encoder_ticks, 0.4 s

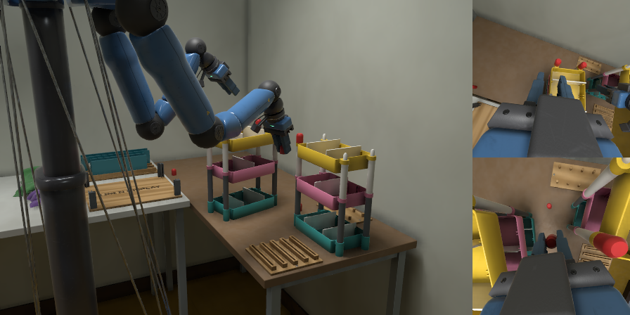R joints -28 28 83 -3 -89 8, 612 50 270, 35 13 -93, 33 -94 -1, 23. L joints 10 11 139 0 -106 0, 527 294 453, 69 12 -72, 17 -99 0, 30. Torso joints 820. Base. Camera -144 -1189 636, 40 88 -27, 91 -42 -1
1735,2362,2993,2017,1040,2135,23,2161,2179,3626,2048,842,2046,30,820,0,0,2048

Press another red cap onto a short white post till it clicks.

1786,2492,2901,2032,1002,2099,0,2160,2179,3626,2048,842,2046,30,820,0,0,2048
